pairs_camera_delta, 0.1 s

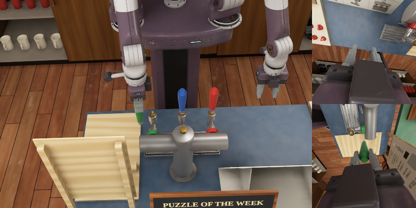R -58 2 1245, 4 65 76, 12 75 -65, 30. L 398 -39 1326, 5 64 77, -100 2 5, 44. Base. Camera 1326, -5 -64 -76

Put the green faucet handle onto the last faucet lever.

R: position x=+26 y=-37 z=+8 rotation rx=+0.0 ry=-9.9 rz=-12.6 grip=-30 | L: position x=+0 y=+0 z=+0 rotation rx=-0.1 ry=+0.0 rz=+0.0 | base forward=+0 left=+0 turn_left=+0.0
